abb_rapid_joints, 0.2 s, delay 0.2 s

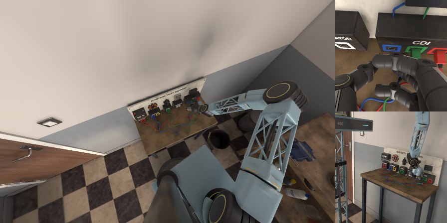R joints -21 81 29 103 -13 -22 42, 460 576 59, 7 61 -79, 99 -15 -3, 27, tips 0 -38 179, 30 -20 146, 0 12 177, -30 -18 148. Torso joints 855. Base. Head 56 66. Camera -28 254 1133, 23 34 -91, 83 -56 0
MoveAbsJ [-20.7,81.4,29.1,102.7,-12.6,-22.4,42.0], vmax, fine, tool0;
g_MoveTo 26.7;
Set_thumb [0.0,-38.3,178.9];
Set_index [30.3,-19.7,145.7];
Set_middle [0.0,11.7,177.1];
Set_ring [-30.3,-18.4,147.5];
Set_torso [854.9];
Set_base [0.0,0.0,0.0];
Set_head [56.3,66.1];

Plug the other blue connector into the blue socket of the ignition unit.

MoveAbsJ [-22.0,80.9,27.9,103.6,-11.2,-24.9,41.7], vmax, fine, tool0;
g_MoveTo 17.0;
Set_thumb [0.0,-31.0,176.0];
Set_index [30.3,-19.9,145.4];
Set_middle [0.0,8.8,177.1];
Set_ring [-30.3,-18.3,147.7];
Set_base [-0.1,0.0,0.0];
